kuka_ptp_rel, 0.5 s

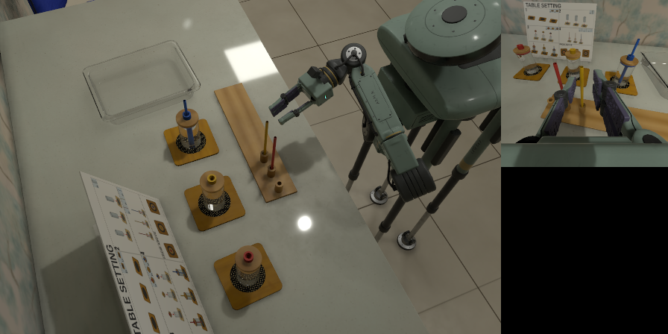R joints -69 115 30 133 102 104 -78, 608 -7 1245, 93 17 -34, 19 -98 1, 29. Torso joints 599. Base. Camera 991 685 2236, -21 -48 -85, -93 37 2

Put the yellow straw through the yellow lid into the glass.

PTP_REL {A1 -0.43, A2 -2.89, A3 1.37, A4 0.05, A5 1.86, A6 -2.76, A7 3.49}
